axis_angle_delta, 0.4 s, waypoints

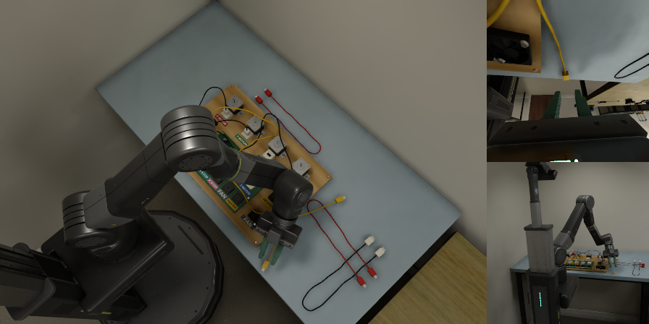R 342 -349 63, -65 -25 -71, 33 -94 3, 27. Base. Camera 230 -498 1237, 20 32 -93, 74 -67 -7

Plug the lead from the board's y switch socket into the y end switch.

position: -0.1 -0.2 -2.1; rotation: 0.22 0.94 0.27 3.7
base: 0.0 0.0 0.0
